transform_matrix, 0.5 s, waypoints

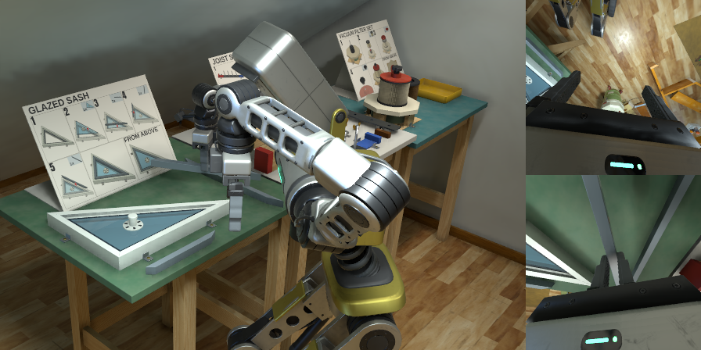R 275 -384 94, -1 -2 -100, -28 -96 2, 16. L 229 253 319, 0 0 -100, 0 100 0, 110. Base. Camera 290 1282 906, -10 -89 -45, -100 8 6
right matrix: 0.960 -0.280 -0.013 0.275 -0.280 -0.960 -0.015 -0.384 -0.008 0.018 -1.000 0.094; gripper: 0.016
left matrix: -1.000 0.000 0.000 0.229 0.000 1.000 0.001 0.253 0.000 0.001 -1.000 0.319; gripper: 0.110
base: 0.000 0.000 0.000

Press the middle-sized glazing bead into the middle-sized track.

right matrix: 0.944 0.329 -0.009 0.331 0.329 -0.944 -0.013 -0.254 -0.013 0.010 -1.000 0.094; gripper: 0.000
